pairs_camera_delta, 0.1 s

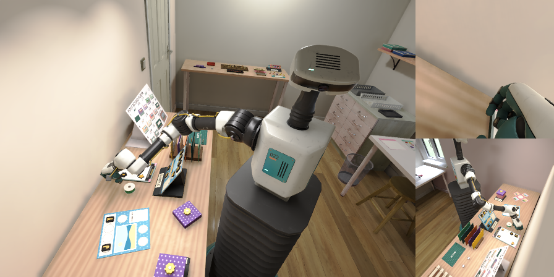R -483 218 1088, -4 74 67, -95 -23 19, 18, tips 17 24 106, 17 70 108, 6 44 74, -10 40 66, -21 39 60. Base. Camera 888, 9 -81 -59

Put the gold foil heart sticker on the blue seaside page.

position x=-1 y=-25 z=+36 rotation rx=-0.3 ry=+8.3 rz=+6.0 grip=+1 thumb thumb_x=+0 thumb_y=+0 thumb_z=+0 index index_x=+0 index_y=+0 index_z=+1 middle middle_x=+0 middle_y=+0 middle_z=+0 ring ring_x=+0 ring_y=+0 ring_z=+0 little little_x=+1 little_y=+0 little_z=-1 | base forward=+0 left=+0 turn_left=+0.0
